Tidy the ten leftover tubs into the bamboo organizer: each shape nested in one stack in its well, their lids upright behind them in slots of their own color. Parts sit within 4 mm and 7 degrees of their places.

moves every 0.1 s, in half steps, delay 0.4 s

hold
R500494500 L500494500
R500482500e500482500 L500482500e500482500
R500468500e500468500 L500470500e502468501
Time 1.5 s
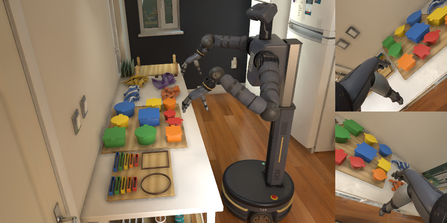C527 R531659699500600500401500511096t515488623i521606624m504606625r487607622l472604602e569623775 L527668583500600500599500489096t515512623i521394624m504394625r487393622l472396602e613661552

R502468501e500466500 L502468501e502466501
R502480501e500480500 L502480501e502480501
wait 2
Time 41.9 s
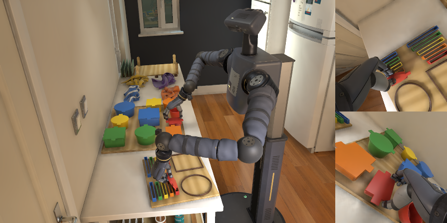C527 R498709635500600500401500487069t515506625i521590625m503590625r488583622l473585609e551638712 L489702490549583525584447512000t515461624i524449625m506450625r490457556l478458551e561645453

R509502546500508500500 L500496500500500500500
R510502559500508500500 L498496499498500506500
R511504562500508500500 L496498499497500514500
R513504556500508500500 L502500501496498522500
R514504544 L508498501493496530500
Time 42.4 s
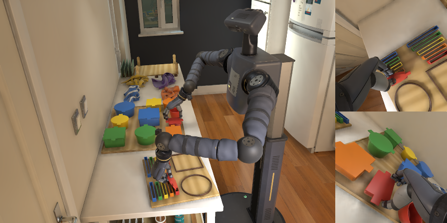C527 R498709637500600500401500488069t515506625i521590625m503590625r488583622l473585609e552637712 L489702490550583525583446512000t515461624i524449625m506450625r490457556l478458551e561645453

R514504525501502496500 L512494502492496533500
R514504509500502494500t502545489m501484498 L516494504494498534500
R506502500500500487500 L516494504494498532500
R503502499501500481500 L516496504495500530500
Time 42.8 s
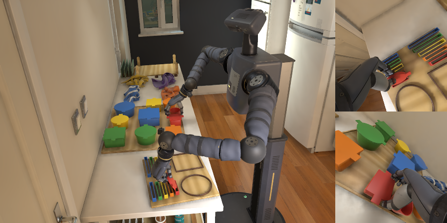C527 R500709649500600500400500494068t516506625i521590625m503590625r488583622l473585609e561629717 L489702490542588523588455514000t515461624i524449625m506450625r490457556l478458551e565644451

R503500499501500479500t502542490i499468496m502482498 L516498504496500528500
R500500500501500479500t501540491m502483498 L514498503497500526500
R500498500501500479500t501537493i498469497 L512502502497500520500t506459475i493523488m499517490
R501494498501500481500t501535493i498471497m501484498 L508504501499500515500
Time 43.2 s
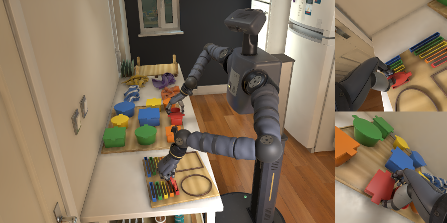C527 R502709653504600500400504495068t516508625i522591625m503591625r488583622l473585609e564627717 L491701490519596519596477518000t515461624i524449625m506450625r490457556l478458551e576640447

R499480497500498487500t501534494 L504506501499500508500
R496464499500498494500i498473498m501485499 L503510499499502502500
R494456498t502537494i498473498 L501512498501504498500
R496462499501500498500 L498510499501504496500
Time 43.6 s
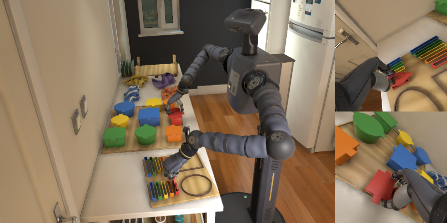C527 R502707653517599501401517495068t515508625i522591625m504591625r488583622l473585609e561628717 L494701491502599516598495518000t515461624i524449625m506450625r490457556l478458551e584636444

R498478499t503543491i499471497m501485498 L498506499501502496500
R501492498t503545490i499471497m501484498
Rt503546490i499470497
R500500500 L498500499
